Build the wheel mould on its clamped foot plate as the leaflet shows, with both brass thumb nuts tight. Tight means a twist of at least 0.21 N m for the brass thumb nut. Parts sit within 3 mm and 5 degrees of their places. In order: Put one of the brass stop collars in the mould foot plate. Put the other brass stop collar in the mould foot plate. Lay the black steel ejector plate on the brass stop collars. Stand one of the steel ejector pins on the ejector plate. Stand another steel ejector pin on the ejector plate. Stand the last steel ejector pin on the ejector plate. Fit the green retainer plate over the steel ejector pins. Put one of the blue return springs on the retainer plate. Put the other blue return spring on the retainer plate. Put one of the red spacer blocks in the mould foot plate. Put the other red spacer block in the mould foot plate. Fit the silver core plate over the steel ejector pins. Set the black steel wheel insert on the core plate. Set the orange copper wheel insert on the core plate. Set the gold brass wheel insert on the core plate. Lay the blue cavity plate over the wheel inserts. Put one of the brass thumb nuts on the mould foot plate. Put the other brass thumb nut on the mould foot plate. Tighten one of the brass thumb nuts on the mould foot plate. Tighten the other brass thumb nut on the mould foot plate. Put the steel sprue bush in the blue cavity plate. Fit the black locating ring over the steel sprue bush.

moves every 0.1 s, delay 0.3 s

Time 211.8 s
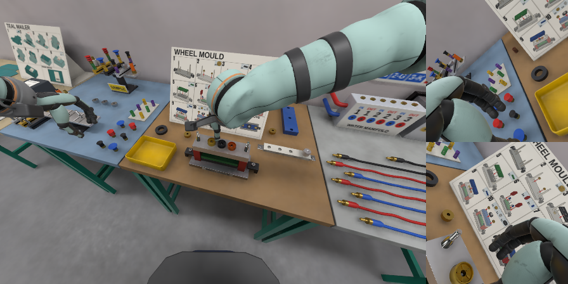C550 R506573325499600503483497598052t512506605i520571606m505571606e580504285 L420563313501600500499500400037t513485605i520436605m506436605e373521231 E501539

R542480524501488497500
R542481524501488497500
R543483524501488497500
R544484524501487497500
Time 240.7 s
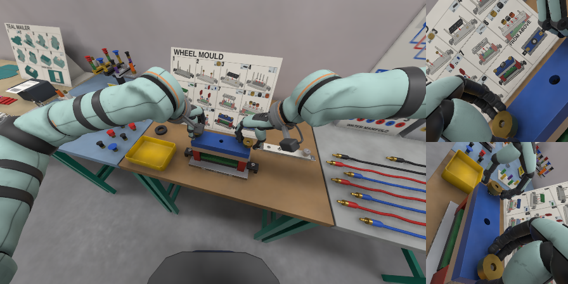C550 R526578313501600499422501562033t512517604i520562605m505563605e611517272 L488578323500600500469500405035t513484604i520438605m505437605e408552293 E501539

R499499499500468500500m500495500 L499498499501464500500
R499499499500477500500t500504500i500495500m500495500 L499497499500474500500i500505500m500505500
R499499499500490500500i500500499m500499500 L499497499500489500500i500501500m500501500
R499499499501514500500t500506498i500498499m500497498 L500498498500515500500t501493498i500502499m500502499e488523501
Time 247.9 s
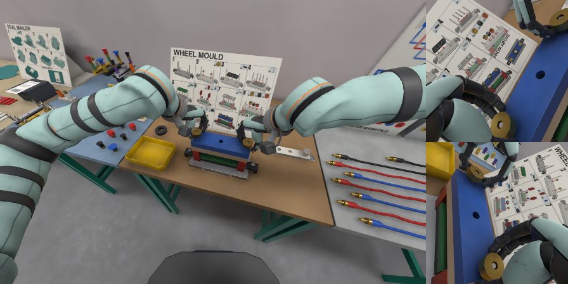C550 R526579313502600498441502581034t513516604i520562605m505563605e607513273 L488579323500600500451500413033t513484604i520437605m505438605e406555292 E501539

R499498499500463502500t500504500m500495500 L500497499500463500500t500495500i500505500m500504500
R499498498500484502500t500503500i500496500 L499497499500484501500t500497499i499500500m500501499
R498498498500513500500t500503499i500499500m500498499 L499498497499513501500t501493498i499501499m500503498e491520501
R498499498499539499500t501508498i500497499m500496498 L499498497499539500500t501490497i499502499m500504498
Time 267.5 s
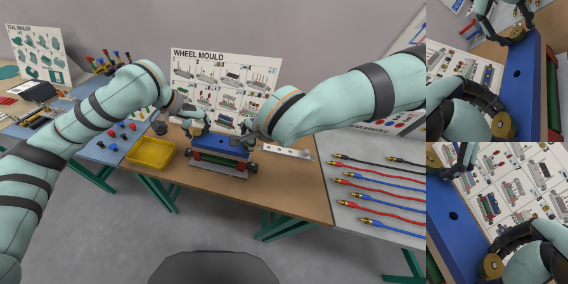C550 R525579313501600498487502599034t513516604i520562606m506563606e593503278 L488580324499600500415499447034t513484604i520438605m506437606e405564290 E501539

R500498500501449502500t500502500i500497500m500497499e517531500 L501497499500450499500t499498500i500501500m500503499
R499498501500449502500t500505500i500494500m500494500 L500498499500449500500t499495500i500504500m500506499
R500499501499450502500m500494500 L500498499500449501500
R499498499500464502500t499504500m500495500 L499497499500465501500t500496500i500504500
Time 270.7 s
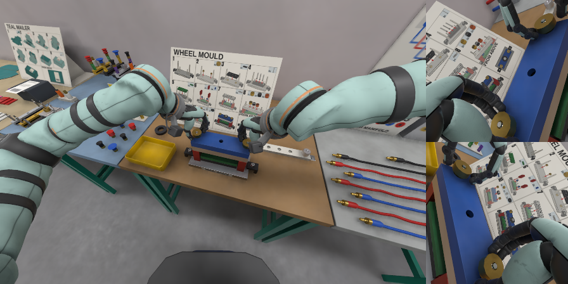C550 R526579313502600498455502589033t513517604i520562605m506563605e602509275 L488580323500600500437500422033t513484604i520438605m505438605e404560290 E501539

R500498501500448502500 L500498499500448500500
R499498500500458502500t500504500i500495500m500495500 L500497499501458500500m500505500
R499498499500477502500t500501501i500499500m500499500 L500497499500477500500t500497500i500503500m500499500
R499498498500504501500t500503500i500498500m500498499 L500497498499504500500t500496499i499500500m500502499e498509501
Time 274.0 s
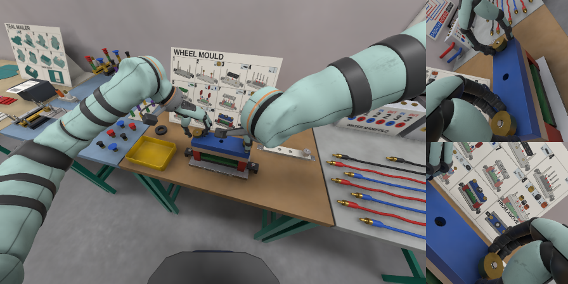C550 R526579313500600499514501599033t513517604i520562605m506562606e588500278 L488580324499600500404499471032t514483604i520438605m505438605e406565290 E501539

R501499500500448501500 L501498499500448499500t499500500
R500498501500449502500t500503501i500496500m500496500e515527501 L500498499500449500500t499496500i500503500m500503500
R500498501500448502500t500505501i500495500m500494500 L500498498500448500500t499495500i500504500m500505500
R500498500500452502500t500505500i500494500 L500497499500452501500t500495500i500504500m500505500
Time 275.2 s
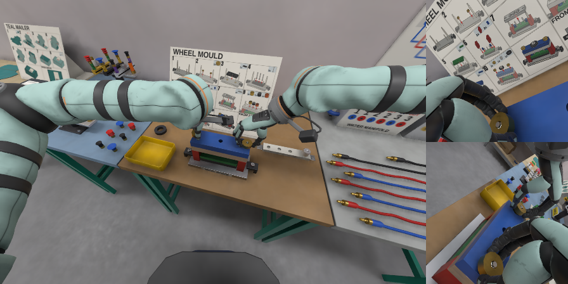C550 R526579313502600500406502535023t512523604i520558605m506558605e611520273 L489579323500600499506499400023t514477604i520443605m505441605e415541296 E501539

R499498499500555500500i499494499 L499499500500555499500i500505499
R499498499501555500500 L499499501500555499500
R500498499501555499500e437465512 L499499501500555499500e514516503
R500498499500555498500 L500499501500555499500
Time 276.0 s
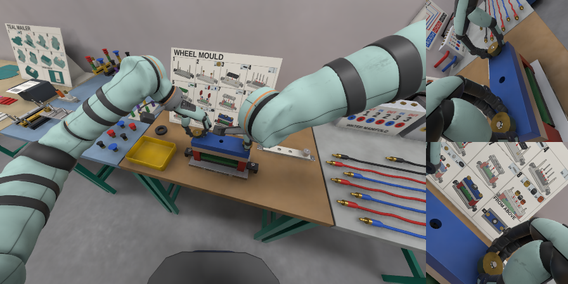C550 R526580313499600499550502587022t513523604i520558605m505558605e573494279 L488580323500600500401500510022t514478604i520444605m505443605e413566293 E501539

Ri500502500m500501500e492498499 Lt500501500i500499500m500499500
R501498498500497500500t501498500i500503500m500502500 L502499499500497501500t499502500i500499500m500499500
R501499498500478500500t501498500i500503500m500502500 L502499499500479501500t499503500i500498500m500498500
R501499499500458500500t501497500i500504500m500503500 L501499499500458500500t499504500i500497500m500496500
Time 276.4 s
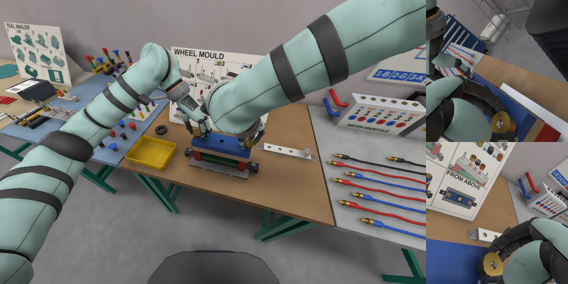C550 R526579313500600500582500557025t512522604i520558605m505559605e562490277 L488579323501600500414501551024t516479604i521443605m505442605e418564296 E501539

R501499499500448501500i500502500m500502500 L501498499500448499500m500497500e473509486
R501498499500446501500t500498500 L501498498500446499500t499502500i500498500
R502498499501446501500t499498500 L501498498500446499500t499501500e482494492
R501499499501446501500 L501498499501447499500i500498500
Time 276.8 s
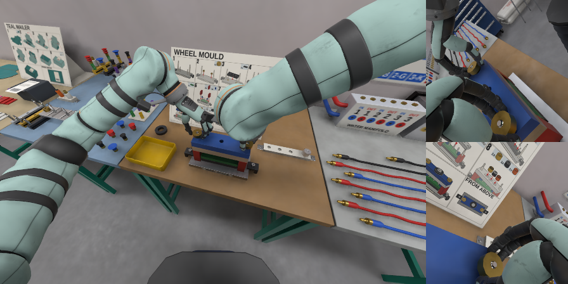C550 R526580313500600499559500581029t513520604i520561605m505561605e571492278 L488580323499600500402499520029t515481604i521441605m505440605e413565293 E501539

R501499499500446501500t499498500 L501498499501447499500t499501500
R501499499499445501500 L500498499500446499500e510472510
R501498500500447501500 L500498499500448499500
R500498501501450502500t500501500i500499500m500499500e519529498 L501498499500449500500t499499500i499500501m500501500
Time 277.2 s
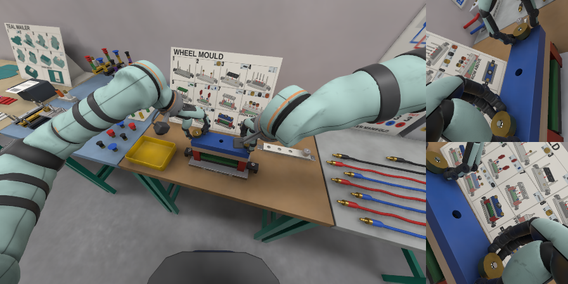C550 R525579313501600499481501598033t513517604i520563605m505562605e598506276 L488580323499600500419500442033t514483604i521439605m505438605e404562290 E501539

R500498501500449502500t500504500i500495500m500495500 L500498499500449500500t499495500i499504501m500504500
R501498500500448501500 L500498499500448500500
R499498499500461502500t500504500i500495500m500495500 L500497499500461500500t500495500i500505500m500504500
R498498499499481502500t500503501i499500500m500501500 L499497499500481501500t500499500i500502500m500501500
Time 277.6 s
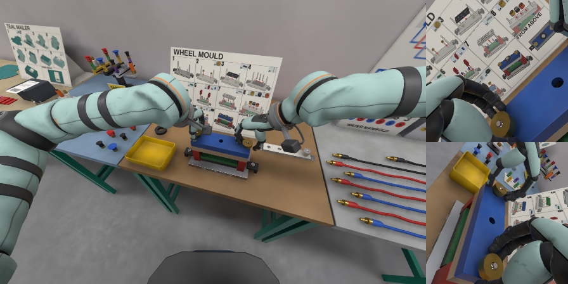C550 R526579313502600500416502554034t513516604i520562605m505562605e610517272 L488580323500600500485500401034t513484604i520437605m505438605e411547295 E501539

R498498499499510500500t500501500i499499500m500499499 L499498498499510501500t501494499i500503499m500502499
R499499498500538499500t500505499i499496499m500496499 L499498498499538500500t501489497i500505498m500505498e470548497
R499499498500550499500t501510497i499493498m500493498 L498498498500550500500t501488497i500506498m500506498
R499498498500551500500t501510497 L498499499501550500500t500488497i499506499m500508498
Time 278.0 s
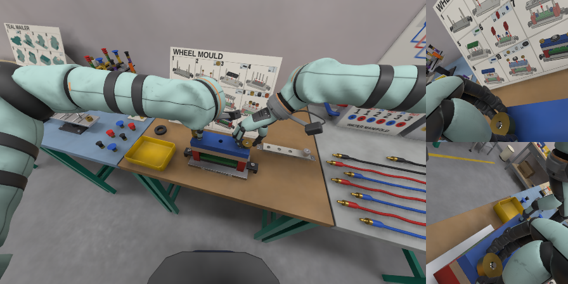C550 R526579313500600500400500501025t513520604i520558606m505559606e610526276 L488580323500600501540501408026t513480604i520442606m505441605e423529297 E501539

R500498499500551500500t502512497i499493498m500491497 L499499500500551500500t498489497e473549485
R500498499501553500500 L499498500500553500500
R499498499501555500500t505511498i499493499 L499499500500555499500m500506498
R499498499501556500500t507510498 L499499500500555499500e499527494
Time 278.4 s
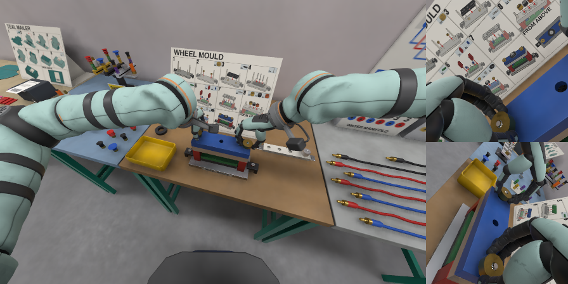C550 R526580313501600498428502569023t510523604i520557605m505559605e608514273 L489580323499600500466499406022t515477604i520443605m505442605e408555293 E501539

R500498499501556499500 L499499500500555499500
R500498499501556499500t510511497 L500499500500555499500t493488497e519511507
R500498499500555498500 L500499499500555499500
R502498498500555498500t507510498i498496499 L501498498500555500500
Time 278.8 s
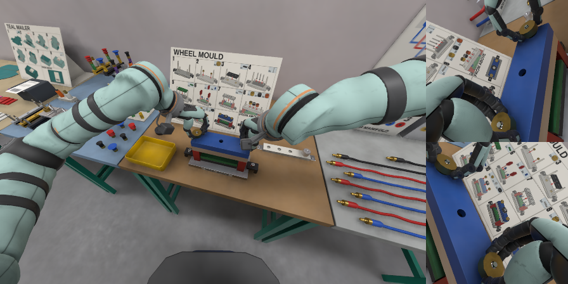C550 R526580313499600498492502600022t507523604i521557605m506558605e596506277 L488580323499600500413499452022t517478604i519444605m504443605e405564290 E501539

R501498498501544499500t504505499i499497499m500497499 L502498499500544500500t496496499i500504499m500503499
R500498499501524499500t501500500i500498499m500502500e469490495 L502499500500523500500t499501500i500499500m500501500
R500498499500509499500t500499500i500499500m500502500 L502499499500508500500t497502500i500498500m500499500
R501498498500501500500t499498500i500501500m500502500 L501498499500501501500t496503500i500497500m500498500
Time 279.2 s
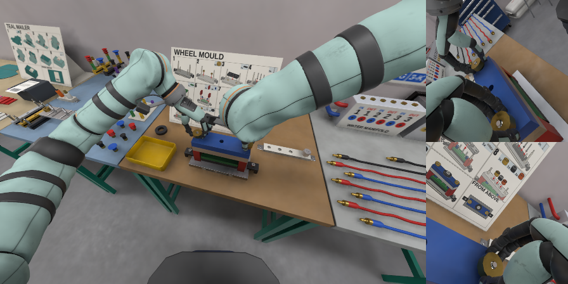C550 R526580313499600499574501568023t509522604i521557606m506557605e565492279 L488580323500600500408500540021t519477604i519443605m504443605e416564295 E501539

Rt500498500i500502500m500502500 Lt496503500i500497500m500497500
Rt500497500i500502500m500503500 Lt497503500i500497500m500497500
Rt500496500i499503500m500503500 Lt498503500i500497500m500497500
Ri499503500m500501500
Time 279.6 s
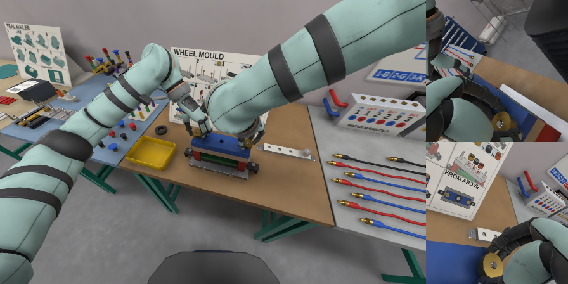C550 R526580313500600500582500557026t511521604i522558606m506560605e562490277 L489580323500600500414501551025t519479604i519441605m504442605e418563296 E501539

Ri500502500 Lt499501500
R500499499500497500500t501499500i500502500 L500499499500497500500t498501500m501499500
R500499499500493500500 L500499499500493500500t497501500
R500498499500491500500t502499500i499501500 L500498499501491500500e497507497
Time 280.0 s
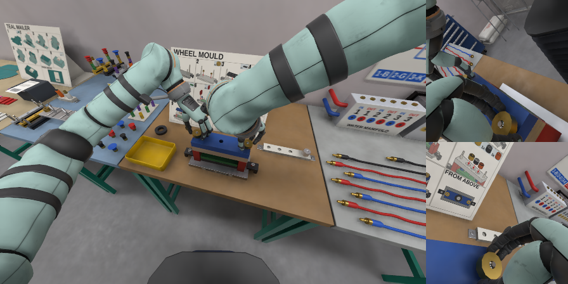C550 R526580313499600500582501558032t511518604i521561606m506563605e562490278 L488580323500600500414500551032t516482604i520437606m504439605e418563296 E501539

R501498499500490500500 L501497499501490500500
R501498499501490500500m499500500 L501498499500490500500t499501500
R500498499501490500500 L500498499500490500500
R500499499500490499500 L500498499500490500500
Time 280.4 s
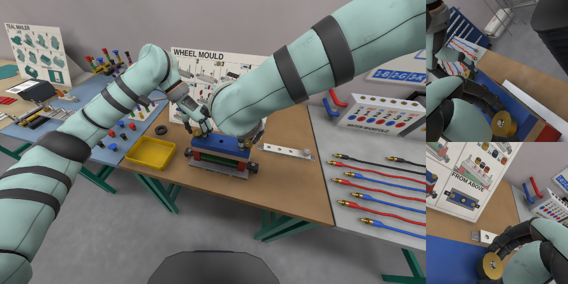C550 R526580313500600500576501565034t512517604i521563606m506563605e564491278 L488580324500600500410500543033t514483604i520437606m505438605e416564295 E501539

R500499500500490500500 L500498499500490499500
R501499500500483500500 L500499499500483499500
R501498499500470500500 L500499499500470500500
R501498498500462500500 L501498499500462500500e483501492
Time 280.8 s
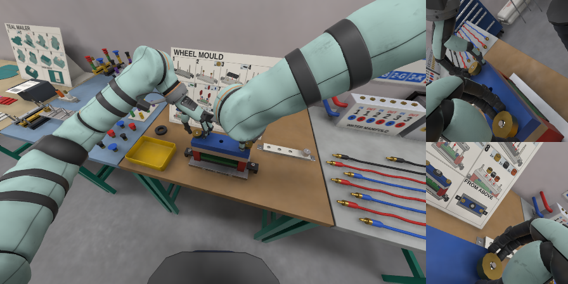C550 R526579313500600500565500576034t513516604i520563606m505563605e568492278 L488579324500600500404500528034t513484604i520437606m505438605e414565294 E501539

R501499498500460501500 L501498499500460500500
R501499499500468501500 L501498499500469500500
R501498500501485500500 L501498499501486499500
hold
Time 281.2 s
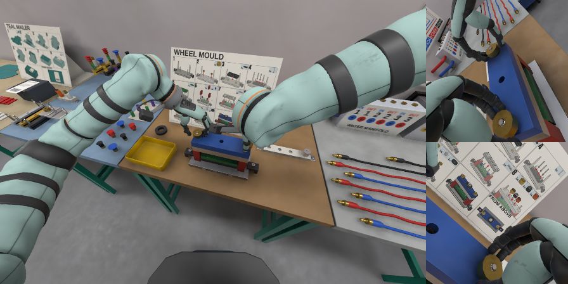C550 R526579313501600500530500596034t513516604i520563606m505563605e582497278 L488579324500600500401500487034t513484604i520437606m505438605e408566291 E501539

R499499499 L498499499500500500500
Rt500505501i500494500m500494500 Lt499495500i500506500m501505500
Rt500510501i500488500m500489500 Lt499489500i500512500m501510500
Rt500511500i500488500m500488500 L501498498500500500500t500489500i500512499m500511500
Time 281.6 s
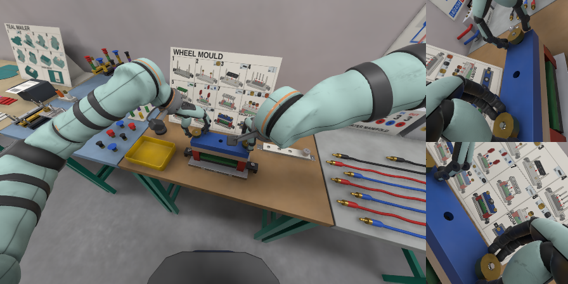C550 R526579313501600501501499600034t513516604i520563606m505563605e591502278 L488579324500600501408501460034t513484604i520437606m505438605e404564290 E501539

Rt500504499i500497499m500498499 Lt500497500i500502499m500501500
Rt502519494i498493497m500493496 Lt502483495i499508497m499505497
R500499498t504534484i497486493m499487492 Lt504468486i498515494m499512493
Rt505539479i497481492m499482491 Lt506462480i497520492m499517491
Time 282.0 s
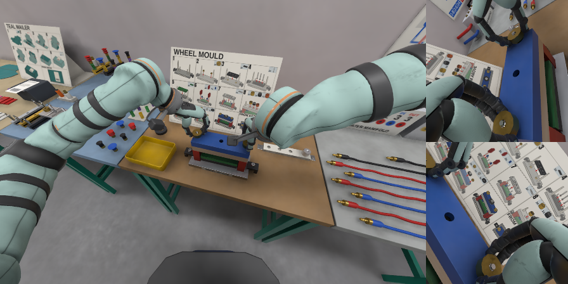C550 R526579313501600501501499600023t513520605i521555606m505556606e592502278 L488579324500600501408500460023t512479605i520444606m506444606e405564290 E501539

Rt504537480
R501498499500506501500t505538480i497479492m500480491 L502498499500506500500t506462480i497523491m500518492
R501498500500517501500 L502498499500517500500t506463480
R501498500500524500500t505538480i497480492 L501498499500524500500e511507504
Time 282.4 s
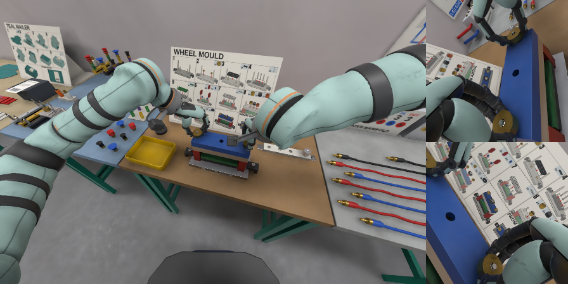C550 R526579313501600501501499600020t513523604i520555605m504556605e592502278 L488579324500600500408500460020t512476604i520443605m505445604e405564289 E501539

R502498499500527499500 L501498497500527500500
R502498498500527499500 L502498496500528500500
R502498498500527500500t511539480 L502498495500528500500
R502498498500528500500 L501498495500528501500t498463480i498525490
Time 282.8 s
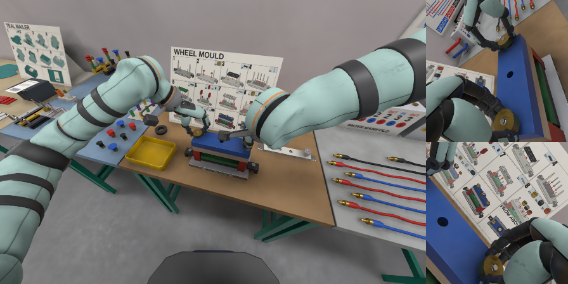C550 R526579313500600500527500596019t508523604i521553605m502555605e582497278 L488579324500600500401500485019t517476604i519443605m507446604e408566290 E501539

R502497498501528499500t515538480m502480490 L501498495500528501500
R502497497501522499500t509521493i497492497m501490496 L500497494500522500500t497480493i501513497m499508497
R502497497500511500500t501500500i500501500m500499500 L500497494t498501500i504501500m501499500
Rt502499500i500502500m500501500 Lt497502500i504499500m502497500
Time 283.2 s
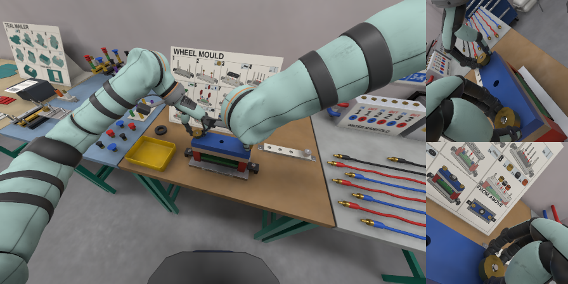C550 R526579313500600500559500581017t504524603i522551604m502555605e571492277 L489579324500600500402500521018t521476604i517442605m506447604e413565292 E501539

Rt503498500i500503500m500501500 L500498494501502500500t496503500i501499499m501496500
Rt503499500i500502500m500502500 Lt496502500i501499500m501496500
R500498497t501498500i500502500m500503500 Lt497502500i500498500m501494501
Rt504493500i499508500m501507500 Lt495506500i501494500m502488501
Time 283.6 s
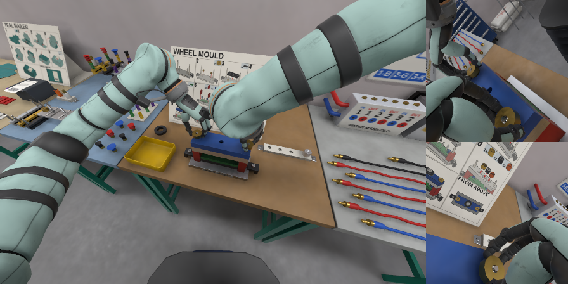C550 R526579312500600500573500568020t502522603i523552604m502556605e565490276 L489579323501600500408501538021t523477604i517440606m505448604e415563293 E501539

Rt507493501i498509500m502506500 Lt493506501i502495500m502487502
Rt507496501i497507500m502503500 Lt493504501i502498500m500493501
Ri498502501m502500500 Lt496501501i501502500m499499501
R501500501500490500500t503501501 L500499501499490501500t498499500
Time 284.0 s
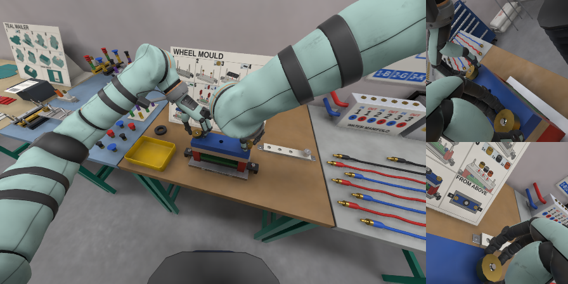C550 R526579313500600500574500567026t505519603i523556605m502559605e565491277 L489579323501600501408501539028t520481604i518438606m506442604e415564294 E501539

R500499500500472500500m501500500 L500499500500473501500i500502500e487507493
R500498498500461500500 L501498498500461500500
R501498497501458501500 L501497497500457499500
R501498498501466501500 L501498498501467499500
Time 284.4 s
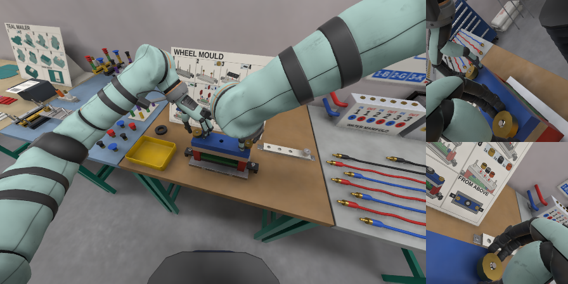C550 R526579313500600500570500572035t511515604i520563605m505563605e567491278 L488579324500600500406500534036t513485605i520436606m506437606e414564294 E501539

R501498499501484500500 L501498499501485499500
R500499500500496500500
hold
Rt500506500i500493500m500495500 L499499499t500495500i500506500m500507500
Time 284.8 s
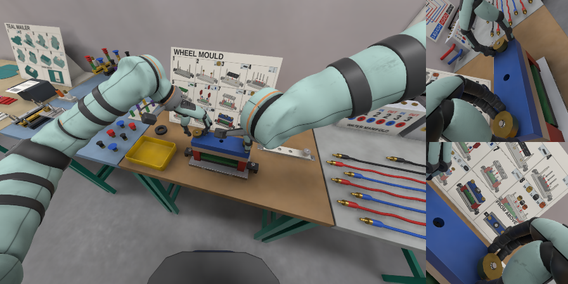C550 R526579313500600501518499598034t512516605i520562606m505563605e586499279 L488579324500600501403500475034t513484604i520437606m505437606e405564290 E501539

Rt500512500i500488500m500489500 Lt500489500i500512500m500512500
Rt500512500i500488500m500488500 Lt500489500i500512500m500512500
Rt500501500i500493500m500495500 Lt500493500i500504499m500506499
Rt501515495i498492497m500494497 Lt501492498i499505498m500504498
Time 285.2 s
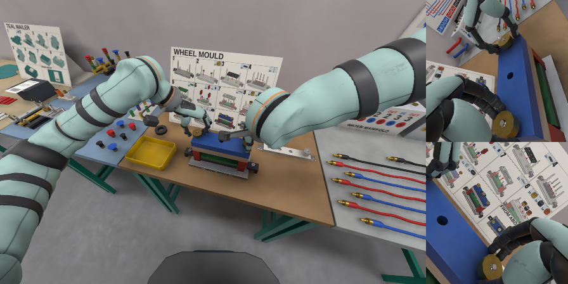C550 R526579313501600500517500599033t513516605i520561606m505562605e587499278 L488579324500600501403501475033t513483604i520438606m505438606e406564290 E501539

Rt503531487i497485494m499487493 Lt502475491i498513495m499511494
Rt505542477i496480490m499482489 Lt505462481i497520492m499518490
Rt505540479 Lt505460478i497522491m499520489
R501498499500505500500t505540478i495478490m499480490 L501498498500505500500t506460478i497524490m499521489
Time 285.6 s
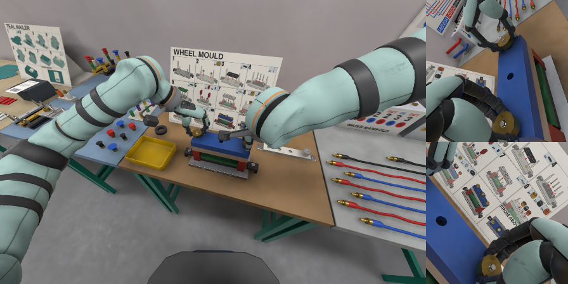C550 R526579313500600500517500599021t513521605i521554606m506556606e586499278 L488579324500600501403501475022t513479605i520444606m505445606e406564290 E501539

R501498499500514500500 L501498498500513500500
R501498499500519500500i494480491 L501498499500519500500e511505504
R500498499500521500500 L500498499500521501500i503525490m500520490
R500498499500522500500i490484493m496478490 L500498499500522501500
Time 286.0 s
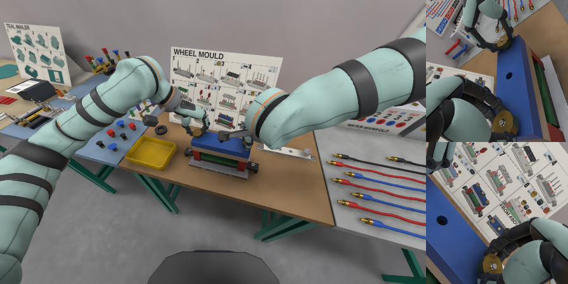C550 R526579313500600500520500598019t513523605i523553605m507556605e585499278 L488579324500600501402500478019t512477604i519444606m504446605e406565290 E501539

R501498498501522500500 L501498498500522500500t501461479
R502498498501521500500t513539479i492486494 L501498497500521500500
R503498498500522500500 L500498496500521500500t496462479i502527489m500517491
R504498497500517500500t518536481i495486494m493478489 L500498495501517501500t493463479
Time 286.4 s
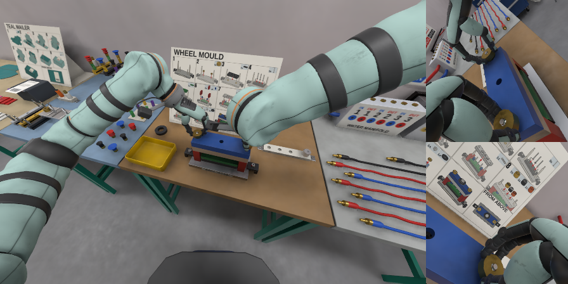C550 R525580313500600500553500585017t506524604i524549604m510557605e572493278 L488579324500600500401500513018t519476604i514443605m504448605e412565292 E501539

R504498496500508499500t520535483i495489495m493479490 L500498494501509501500
Rt522533484i495491496 Lt496463480i498526490m499517490
Rt523533485m494480491
Rt522535483i496488495m503483492 L499498494
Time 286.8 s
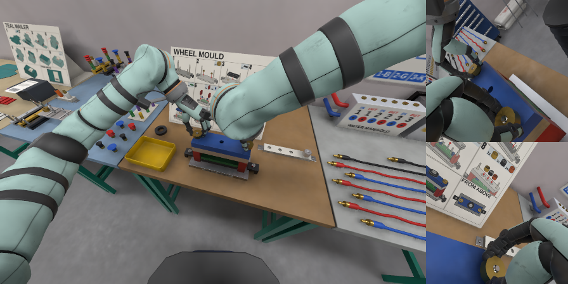C550 R525580313500600500572500569015t501524603i522547604m511557605e565491276 L489579324501600500407501537017t523475604i518442606m506449605e415563293 E501539

R501498497500500500500t519536482i496484493
R501498498 Lm504517490
Rt516534482i495482492m502480491
hold
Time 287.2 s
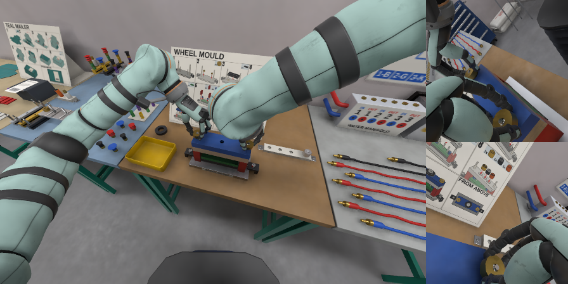C550 R526579313501600501573499568017t508524604i521551605m500556605e565491277 L489579323501600501408501539014t520474604i527446606m500450604e416564294 E501539

Ri493481491 Lt498463479i489523490
R500498498500500500500 Li488523489m499517490
hold
Rt496524487i500483493
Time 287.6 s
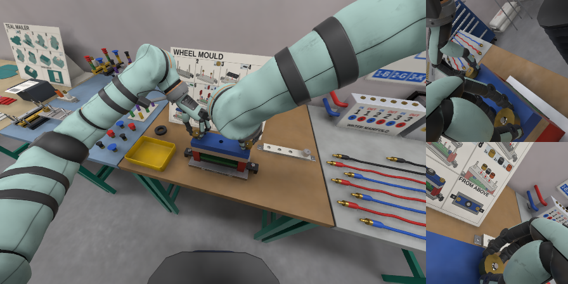C550 R525579313501600501573499569018t510524604i523551605m502557605e564491277 L488580324500600501408500539015t523476604i529446605m505449605e415563294 E501539

Rt492503501m502484493
Rt492499503
Ri499487494m500483492
Rt492501501m498482492
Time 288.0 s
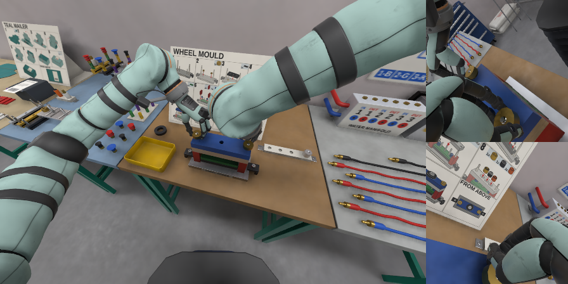C550 R525580314501600501572499569000t525553590i516546603m503553604e564491276 L489579322501600500408500540016t523475604i521442606m504450604e415563293 E501539

Rt492501500
Rt496498502i500488494m500483493 Lt498476491i497517495m501511495
Rt494485508i502497497m501491496 Lt499496499i499503499m500502499
Rt491468512i502511500m502504499 Lt500501500i500499500m500499500
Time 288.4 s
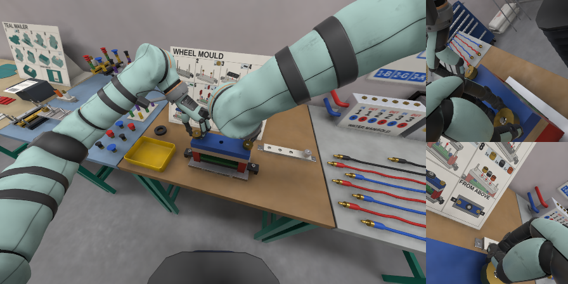C550 R525579314501600501572499569000t524553592i515547604m504553605e564491276 L489579323500600500408500540016t523475604i521443606m503450604e415563293 E501539

Rt491462512i503519501m502510500 Lt500501500i499499500m500499500
Rt491465509i502520501m501509500 Lt500502500i499498500m500498500
Rt489462508i502513501m501508500 Lt500502500i499498500m500498500
Rt487459507i502504501m500503500 Lt497507500i500494499m501492500
